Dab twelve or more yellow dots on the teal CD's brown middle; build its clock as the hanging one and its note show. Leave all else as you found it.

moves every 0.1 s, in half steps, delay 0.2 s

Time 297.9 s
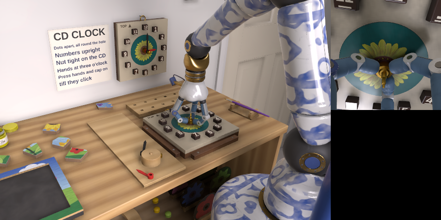C527 R521611451500600500598500521015t500482632i514505632m490510632e556505392

R500498500500538500500
R500498502500540500500
R500498502500540500500i469488468m525479469
R500498502500538500500
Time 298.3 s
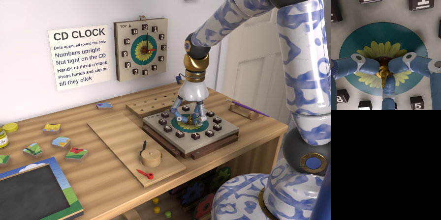C527 R521612451500600499600500493015t500482632i514504632m490510632e555505392

R500498502500538500500
R500498502500540500500
R500500502500534500500i468489468m524478468
R500500502500524500500
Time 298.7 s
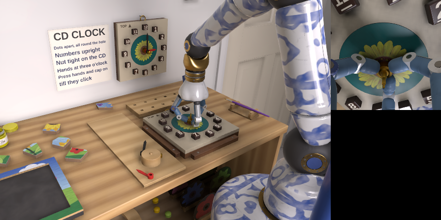C527 R521611451500600499594500466015t500482632i514504632m490511632e554505391

R500498502500516500500
R500498502500514500500
R500500502500514500500
R500500502502514500500i468490467m524476468
